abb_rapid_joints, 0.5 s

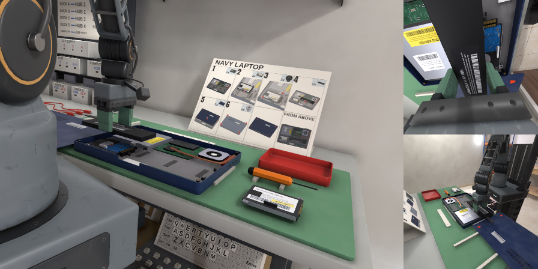R joints -38 31 111 0 38 -63, 399 261 72, 0 0 -100, -98 -19 0, 58. Torso joints 540. Base. Camera -6 -317 257, 78 57 -27, 62 -78 12
MoveAbsJ [-37.6,31.1,111.1,-0.3,37.7,-63.4], vmax, fine, tool0;
g_MoveTo 57.6;
Set_torso [539.9];
Set_base [0.0,0.0,0.0];

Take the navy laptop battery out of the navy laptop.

MoveAbsJ [-50.5,41.5,91.6,0.2,46.5,-50.8], vmax, fine, tool0;
g_MoveTo 47.6;
